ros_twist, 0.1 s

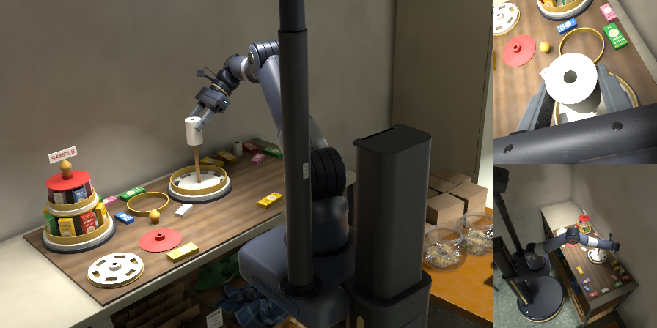R 660 -23 231, -1 77 -64, 100 1 -1, 48. Base. Camera -880 810 890, 76 -50 -42, -57 -82 -6

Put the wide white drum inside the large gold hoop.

twist: {linear: {x: 0.003, y: -0.001, z: -0.184}, angular: {x: 0.00, y: 0.00, z: 0.00}}
gripper: {position: 0.045}
cmd_vel: {linear: {x: 0.000, y: 0.000}, angular: {z: 0.00}}
